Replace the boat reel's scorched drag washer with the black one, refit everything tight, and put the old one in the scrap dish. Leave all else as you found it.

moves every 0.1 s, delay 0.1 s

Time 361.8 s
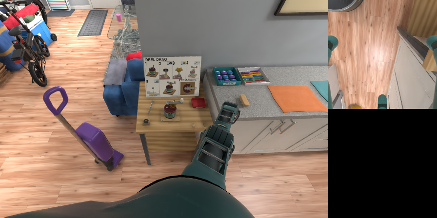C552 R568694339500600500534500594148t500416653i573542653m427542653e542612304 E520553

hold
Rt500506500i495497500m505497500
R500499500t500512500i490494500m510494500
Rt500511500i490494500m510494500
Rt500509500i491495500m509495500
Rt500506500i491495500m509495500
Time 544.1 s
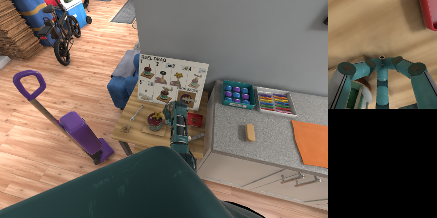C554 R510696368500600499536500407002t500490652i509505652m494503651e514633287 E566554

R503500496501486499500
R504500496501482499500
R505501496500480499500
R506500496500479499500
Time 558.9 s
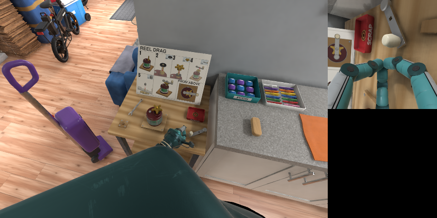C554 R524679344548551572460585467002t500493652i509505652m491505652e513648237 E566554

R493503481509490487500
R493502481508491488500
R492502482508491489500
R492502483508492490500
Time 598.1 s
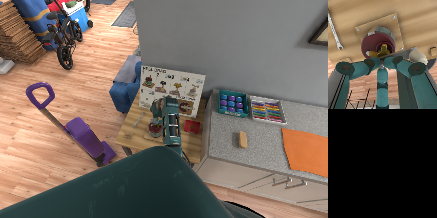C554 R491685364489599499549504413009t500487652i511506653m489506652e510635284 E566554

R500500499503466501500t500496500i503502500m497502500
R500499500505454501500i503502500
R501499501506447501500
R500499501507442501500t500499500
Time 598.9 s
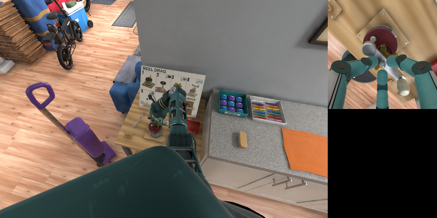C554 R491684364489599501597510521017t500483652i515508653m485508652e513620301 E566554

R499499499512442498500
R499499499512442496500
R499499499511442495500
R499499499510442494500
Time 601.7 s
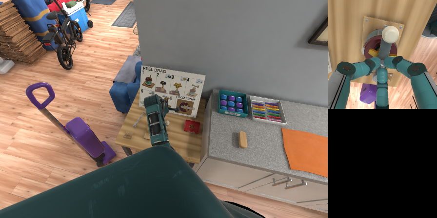C554 R491684364489599499446493416007t500488653i510506654m489506653e501632287 E566554

R500501500495538500500t500507497i492495495m507496495
R500501500495545499500i492495495
R500500500496548500500
R500500500498548500500
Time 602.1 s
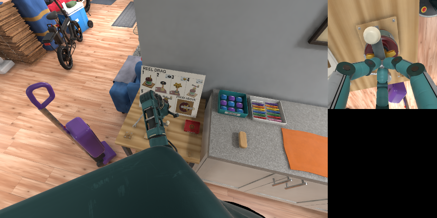C554 R491685364489599499410489457006t500489652i509505653m490506652e498625294 E566554

R500500499498549501500
R500500499499549502500
R500500500499549503500
R500500500498548504500
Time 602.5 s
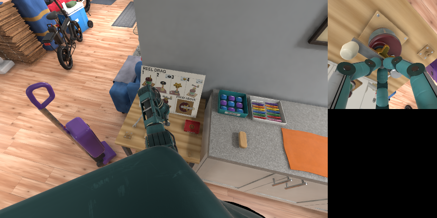C554 R491685364488599504402487516006t500489652i509505653m490506652e497619301 E566554

R500500500498548505500
R501500500497548506500
R501500500496548506500
R501500500495548506500
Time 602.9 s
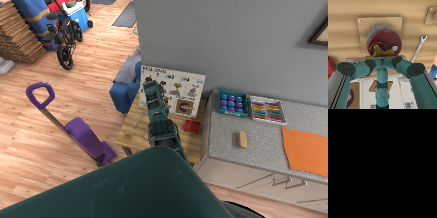C554 R491685364487599510435483574006t500489652i509505653m490506652e499610308 E566554

R501500500494548506500
R501500500494548506500
R501500500493548506500
R500500500492548506500
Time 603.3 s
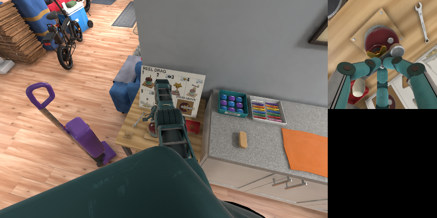C554 R491685364487598512507489599006t500489652i509505653m490506652e506605312 E566554

R500500500491547505500
R501500501490547504500
R501500501490547504500
R500500500490548503500
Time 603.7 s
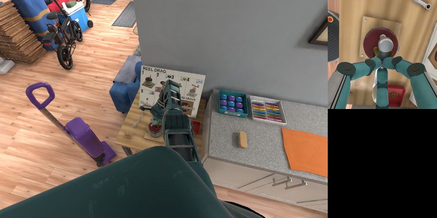C554 R491685364488599508561501579006t500489653i509505653m490506652e510609310 E566554

R500500500489548502500
R500500500489548501500
R500501500490548500500
R500501500492548500500
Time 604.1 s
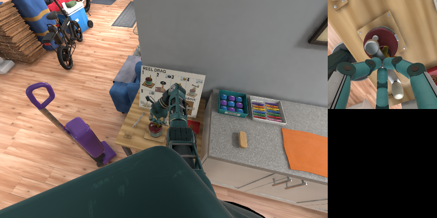C554 R491684364489599500598511514005t500489652i509505653m490506652e513622300 E566554

R500501499493548499500
R500501499494548499500
R500501499495548499500
R500501499495547499500
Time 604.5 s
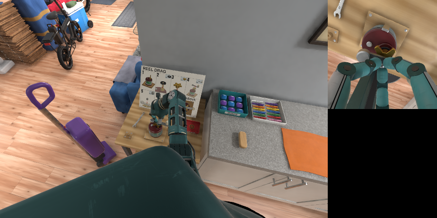C554 R491684364489599498589509455005t500489652i509505653m490506652e513629292 E566554

R500501499496542499500
R499501499497534499500
R499501500498520499500
R500501500499508499500i493495496m505496497
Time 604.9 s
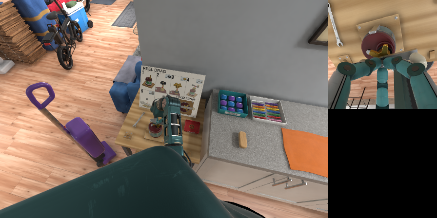C554 R491684364488599499546505411005t500489652i509505653m491505652e510635284 E566554

R500501500
hold
R500501500500499499500t500504498i494496497m504497498
R500501500500497499500t500501499i498499499m501499499
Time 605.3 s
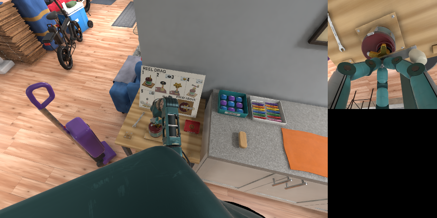C554 R491684364488599499543504410005t500489652i509505653m490505652e509635283 E566554

R500500500500494500500t500499500i501500500m499500500
R500500500500492500500t500499500i501501500m499501500
R500500500501489500500t500498500i502501500m498501500
R500500499503479500500t500497500i502501500m498501500
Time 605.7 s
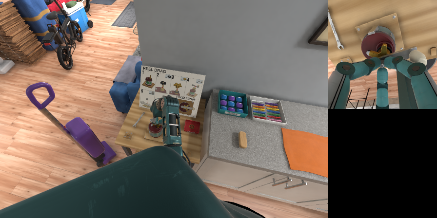C554 R491684364489599498551504414008t500488653i511506653m489506652e510634285 E566554

R500499499504467501500t500495500i505503500m496502500
R501499500505454501500i504502499
R501499501506446501500
R500499501507442501500
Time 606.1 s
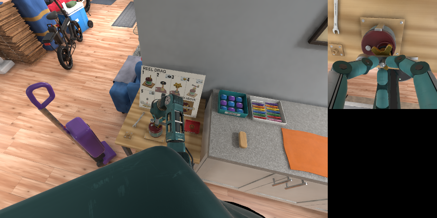C554 R491684364489599498586509450017t500483653i515508653m486508652e513629292 E566554

R500499501508441501500
R500499501510442501500
R500499500512442500500
R500500499513441499500
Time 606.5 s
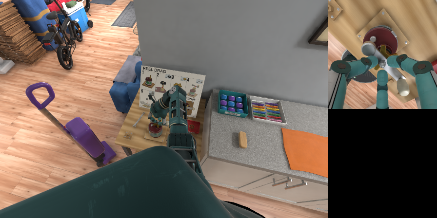C554 R491684364489599501597511521018t500482653i515509652m485509652e514620301 E566554

R499500499513441497500
R499499499512442496500
R499499499511442495500
R500499499510442494500
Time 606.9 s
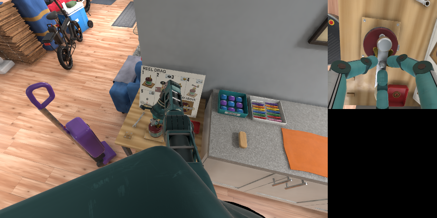C554 R491684364487599510550498587018t500482653i515509652m485509652e510608311 E566554

R499499500509442493500
R499500500508442493500
R499500500507441493500
R500500500506441493500
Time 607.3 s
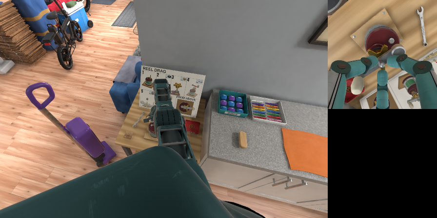C554 R491684364486598511461484591018t500482653i515509652m485509652e501608310 E566554

R499500501505442493500
R499500501504441494500
R499501500502441495500
R500500500501440496500
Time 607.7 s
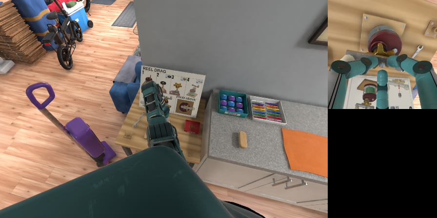C554 R491684364487599505406486531018t500482653i515509652m485509652e497618301 E566554

R500500500501440497500
R500501500504441499500
R501501500506443500500
R501501499506452500500
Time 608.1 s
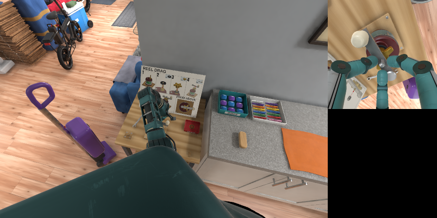C554 R491684364489599498409489459018t500482653i515509652m485509652e498626294 E566554

R501501499505463500500
R500501500503479501500
hold
hold
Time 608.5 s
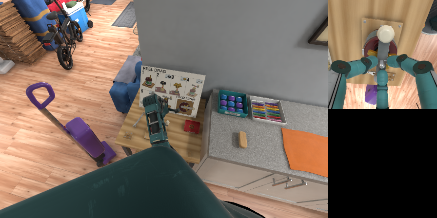C554 R491685364489599498444493418018t500482653i515509652m485509652e501632287 E566554

hold
R500500499500497500500t500503500i498499500m502499500
R500499499500495500500t500505500i496498500m504498500
R500499499500496500500t500505500
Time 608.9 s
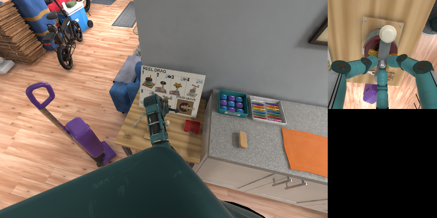C554 R491685364489599498446493416017t500484653i515509652m486508652e502633286 E566554

R500500500500501500500t500505500i496498500m504498500
R500501500499513500500t500505500i496498500m504498500
R500501500497526499500t500500499i496498500m504498500
R499501499495538499500t500499499i496498500m499500500
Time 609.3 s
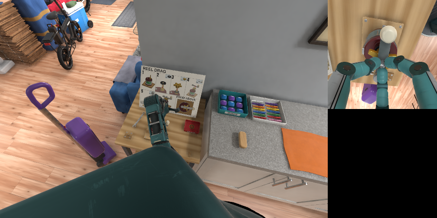C554 R491684364489599499439492422007t500489653i511506653m489506653e501631288 E566554

R499501499495545499500t500504498i497498498m503498498
R500500500496548499500t500509497i494496496m507496496
R500500500498548499500i495497496
R500500499499549500500
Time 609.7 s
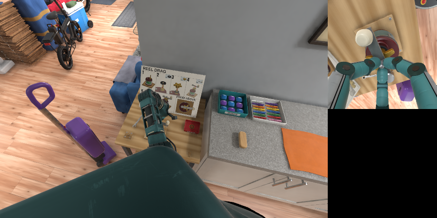C554 R491685364489599500404489473006t500489653i509505652m490506652e497623297 E566554

R500500499500549502500t500506497
R500500499500549503500m507495496
R500500500499549503500
R500500500498548504500
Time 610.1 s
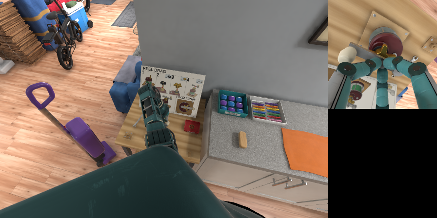C554 R491685364489599508410487541006t500489653i509505652m490506652e497614304 E566554

R500500500498548505500
R500500500497548505500
R500500500496548505500
R500500500496548506500
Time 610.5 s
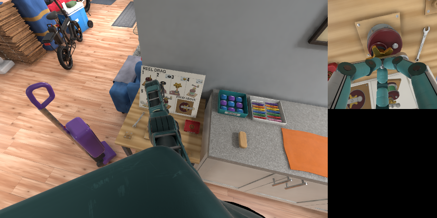C554 R491685364490599511457485589006t500489653i510505652m490506652e500605312 E566554

R500500500495548506500
R500500500494548506500
R500500500494548505500
R500500500493548504500
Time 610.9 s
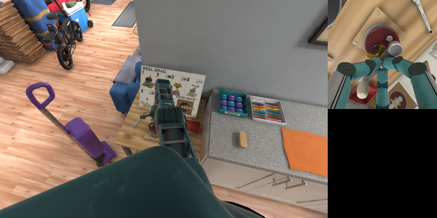C554 R491685364490599511523491597006t500489653i509505652m490506652e507606312 E566554

R500500501493548504500
R500500501492548504500
R500501501492548503500m506495496
R500501501491548501500m506495496
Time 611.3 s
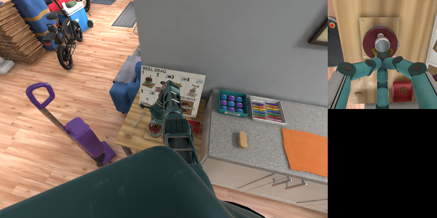C554 R491685364492599507574501567005t500489652i509505652m490506652e510613308 E566554

R500501501492548500500m506495496
R500501500493548500500m506495497
R500501500495548500500m506495497
R501501500496549499500m506495497
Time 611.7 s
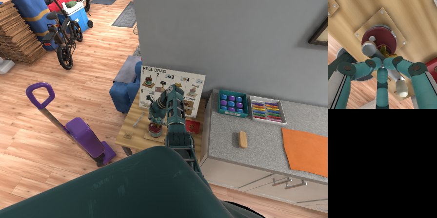C554 R491685364494600500600506497005t500489652i509505652m490506652e512625297 E566554

R500501499497549499500m506494496
R500501499498549499500m506494496
R500502499498548498500m506495496
R500502499498542498500m505495497
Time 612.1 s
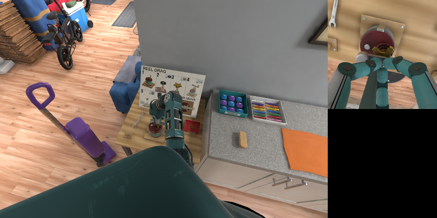C554 R491684364494600499575504434005t500490652i509505652m491505652e510633286 E566554

R500502499499534498500m505495497
R500502500500520499500m505495497
Rm505495497
Rm505495497
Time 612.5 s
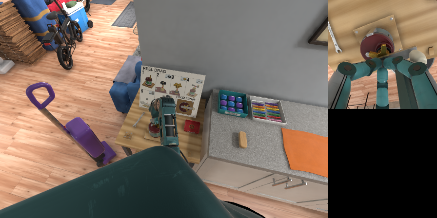C554 R491685364494600500543503410005t500490652i510506652m491505652e508635283 E566554

Ri494496497m505495497
Rt500504498i496497498m504496497
R501501499499497499500t500501499i499499499m501499499
R501501499499494499500t500499500i501500500m499500500
R501501500500492499500t500499500i501501500m499501500
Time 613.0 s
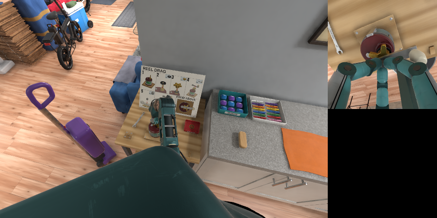C554 R491684364495600500545502411006t500489652i510506652m491505652e508635284 E566554

R500500500501488500500t500499500i502501500m498501500
R500500499501478500500t500498500i502501500m498501500
R501500499501466500500t500496500i504502500m496502500
R501500500502454500500t500496499m497502500
